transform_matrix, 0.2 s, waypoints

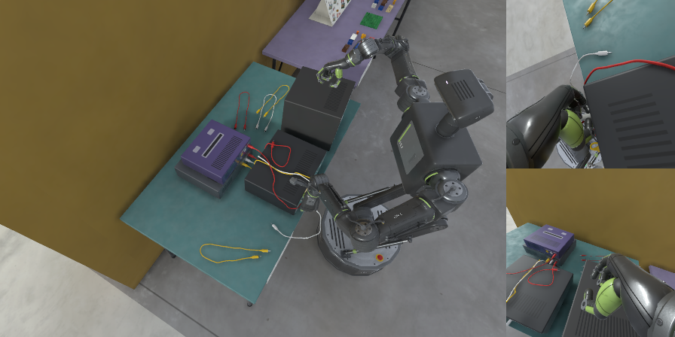R 378 -337 415, 21 37 -91, 87 -50 0, 11, tips 17 29 106, 17 66 108, 6 44 74, -10 40 66, -21 39 59. L 463 65 74, -4 -52 -85, -22 -83 52, 0, tips 12 -36 105, 18 -57 109, 6 -45 63, -10 -43 56, -22 -42 51. Base. Camera 700 669 1391, 0 -51 -86, -100 0 0
right matrix: 0.455 0.866 0.209 0.378 0.783 -0.501 0.370 -0.337 0.425 -0.005 -0.905 0.415; gripper: 0.011; thumb: 0.017 0.029 0.106; index: 0.017 0.066 0.108; middle: 0.006 0.044 0.074; ring: -0.010 0.040 0.066; little: -0.021 0.039 0.059
left matrix: 0.975 -0.218 -0.038 0.463 -0.205 -0.827 -0.523 0.065 0.082 0.518 -0.851 0.074; gripper: 0.000; thumb: 0.012 -0.036 0.105; index: 0.018 -0.057 0.109; middle: 0.006 -0.045 0.063; ring: -0.010 -0.043 0.056; little: -0.022 -0.042 0.051
base: 0.000 0.000 0.000

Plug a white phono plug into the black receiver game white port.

right matrix: 0.456 0.866 0.207 0.379 0.782 -0.501 0.371 -0.337 0.424 -0.007 -0.905 0.414
left matrix: 0.974 -0.223 -0.032 0.466 -0.207 -0.825 -0.526 0.063 0.091 0.519 -0.850 0.075; thumb: 0.020 -0.054 0.095; index: 0.023 -0.038 0.096
